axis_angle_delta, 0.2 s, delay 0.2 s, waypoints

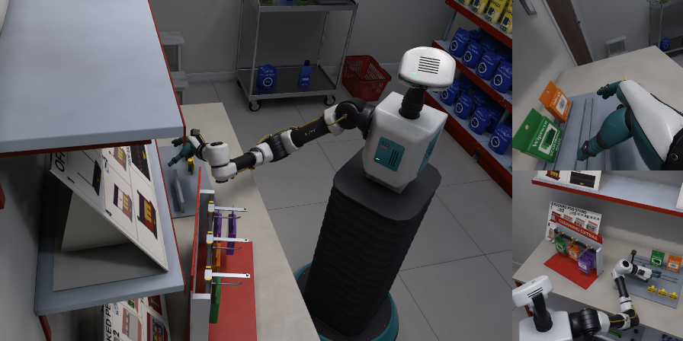R 418 -663 134, 48 -66 -59, -80 -60 2, 96, tips 16 -12 123, 24 106 124, 7 106 125, -10 41 66, -22 39 60. Base. Camera 1371 317 1226, -64 -41 -65, -61 79 10

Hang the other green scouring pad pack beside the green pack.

position: 7.1 -5.4 -1.2; rotation: 0.06 -0.07 1.00 10.0; thumb: 0.1 -0.1 0.0; index: 0.0 0.0 0.0; middle: 0.0 0.0 0.0; ring: 0.0 0.0 -0.1; little: 0.0 0.0 0.0
base: 0.0 0.0 0.0
